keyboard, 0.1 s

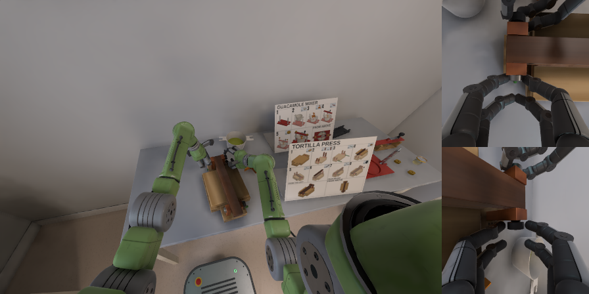R 45 636 512, -52 59 62, -19 -79 59, 31, tips 18 -23 147, 18 24 146, -18 24 146, -18 -24 146. L -79 638 473, 29 95 9, 30 0 -95, 18, tips 18 17 147, 18 -17 147, -18 -6 143, -18 6 143. Base. Camera 730, 0 74 68, 100 0 0

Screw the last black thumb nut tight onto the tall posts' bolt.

R> k2 x8 thumb 0 2 0 index 0 -2 0 middle 0 -2 0 ring 0 1 0 L> x15 index 0 -1 1 middle 0 -2 1 ring 0 2 1
